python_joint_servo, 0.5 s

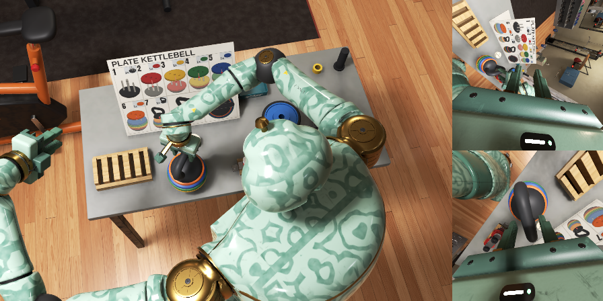R joints 83 10 -105 88 -124 88 -61, 408 2 205, -1 0 -100, 90 43 -1, 45. L joints 74 61 -52 90 -87 81 27, 529 264 502, 35 -74 -57, 24 -51 82, 26. Torso joints 513. Base. Camera -84 258 1462, 30 -27 -92, -67 -75 0
right.servo_j([1.441, 0.169, -1.827, 1.537, -2.156, 1.528, -1.057])
right.gripper.move(0.045)
left.servo_j([1.284, 1.062, -0.910, 1.570, -1.526, 1.406, 0.464])
left.gripper.move(0.026)
torso.move(0.513)
base.move(0.000, 0.000, 0.000)

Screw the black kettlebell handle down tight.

right.servo_j([1.390, 0.157, -1.849, 1.495, -2.180, 1.481, -1.050])
right.gripper.move(0.044)
